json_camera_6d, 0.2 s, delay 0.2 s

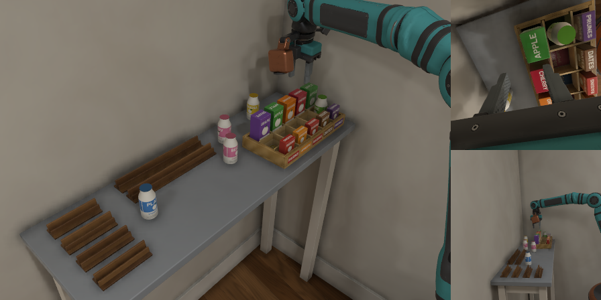R 234 -235 1246, 4 77 64, 69 44 -57, 50. Camera 685, 0 -81 -58
{"arm": {"position": [0.234, -0.235, 1.246], "rotation": [0.725, -0.462, 0.510, 0.687, 0.444, -0.575], "gripper": 0.050}}

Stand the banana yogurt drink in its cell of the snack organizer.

{"arm": {"position": [0.147, -0.219, 1.254], "rotation": [0.804, -0.176, 0.568, 0.568, 0.507, -0.648], "gripper": 0.051}}
